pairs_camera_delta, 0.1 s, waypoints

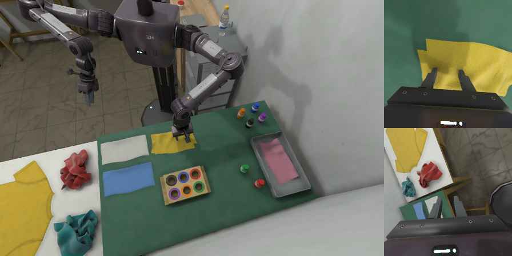R -537 -134 994, -20 81 54, 3 -55 83, 28. L -54 54 1078, -3 46 89, -97 22 -15, 53. Base. Camera 996, 3 -46 -89

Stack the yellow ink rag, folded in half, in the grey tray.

R: position x=+0 y=+0 z=+0 rotation rx=-0.5 ry=+0.3 rz=+0.3 | L: position x=-4 y=-8 z=+5 rotation rx=+0.1 ry=-0.9 rz=-1.9 | base forward=+0 left=+0 turn_left=+0.0
